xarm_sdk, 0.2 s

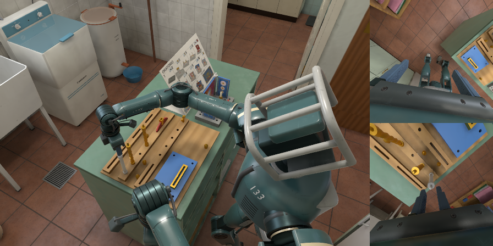R 580 -275 211, 0 0 -100, -48 88 0, 26. L 391 145 400, 0 0 -100, 0 -100 0, 110. Base. Camera 331 391 1108, -3 -66 -75, -100 5 -1
right.set_servo_cartesian([579.5, -275.1, 210.6, -179.8, 0.0, -151.1])
right.set_gripper_position(199)
left.set_servo_cartesian([391.0, 144.7, 400.2, 180.0, 0.0, 0.1])
left.set_gripper_position(850)
base.move(0.0, 0.0, 0.0)

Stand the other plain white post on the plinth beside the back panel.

right.set_servo_cartesian([579.5, -275.6, 204.0, -179.8, 0.0, -150.6])
